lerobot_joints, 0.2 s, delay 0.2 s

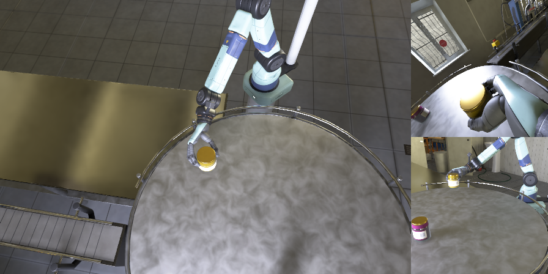R joints 8 22 24 105 -63 -26 119, 593 269 292, 14 92 -38, 99 -15 0, 65, tips 14 5 124, 21 85 125, 3 86 125, -13 88 121, -28 82 109. Camera 766 580 1223, -22 -38 -90, -81 59 -5
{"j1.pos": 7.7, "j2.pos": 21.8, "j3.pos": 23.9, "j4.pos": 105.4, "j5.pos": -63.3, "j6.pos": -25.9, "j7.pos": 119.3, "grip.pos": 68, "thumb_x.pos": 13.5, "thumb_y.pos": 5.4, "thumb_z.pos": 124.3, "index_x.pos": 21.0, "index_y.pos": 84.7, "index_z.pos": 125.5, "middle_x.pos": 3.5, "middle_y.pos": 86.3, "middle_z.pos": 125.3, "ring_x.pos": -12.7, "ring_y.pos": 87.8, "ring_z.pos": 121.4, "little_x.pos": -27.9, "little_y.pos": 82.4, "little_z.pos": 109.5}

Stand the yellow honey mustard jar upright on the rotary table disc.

{"j1.pos": 3.7, "j2.pos": 31.3, "j3.pos": 25.3, "j4.pos": 101.4, "j5.pos": -65.1, "j6.pos": -29.2, "j7.pos": 113.9, "grip.pos": 53, "thumb_x.pos": 17.5, "thumb_y.pos": 39.4, "thumb_z.pos": 119.3, "index_x.pos": 21.1, "index_y.pos": 65.9, "index_z.pos": 123.4, "middle_x.pos": 3.9, "middle_y.pos": 75.4, "middle_z.pos": 123.5, "ring_x.pos": -12.4, "ring_y.pos": 81.5, "ring_z.pos": 121.2, "little_x.pos": -27.1, "little_y.pos": 82.4, "little_z.pos": 109.5}
